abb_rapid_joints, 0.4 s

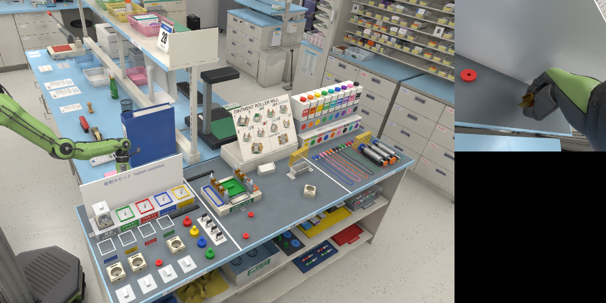R joints 21 27 51 -98 120, 389 -468 58, -3 13 -99, -73 -68 -7, 20, tips 15 29 124, 24 64 125, 6 64 125, -10 42 56. Torso joints 937. Base. Camera -514 -1439 1209, 74 34 -58, 46 -89 5
MoveAbsJ [21.0,26.5,51.0,-97.9,119.6], vmax, fine, tool0;
g_MoveTo 19.6;
Set_thumb [14.8,29.1,124.1];
Set_index [23.7,63.7,125.4];
Set_middle [5.9,63.8,125.1];
Set_ring [-9.9,42.1,56.0];
Set_torso [936.7];
Set_base [0.0,0.0,0.0];

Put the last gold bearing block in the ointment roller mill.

MoveAbsJ [14.7,28.5,65.2,-93.6,110.0], vmax, fine, tool0;
g_MoveTo 5.0;
Set_thumb [16.2,48.1,118.1];
Set_index [21.9,53.5,122.2];
Set_middle [5.6,55.0,121.7];
Set_base [0.1,0.0,0.0];
